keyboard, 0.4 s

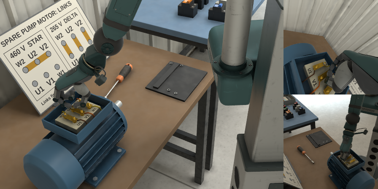R -238 662 752, -5 100 -8, -99 -4 9, 0, tips 18 36 106, 18 57 108, 6 44 71. Base. Camera 868, -4 64 77, 100 6 0

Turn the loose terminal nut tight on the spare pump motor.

> z4 thumb -8 0 0 index 8 1 0
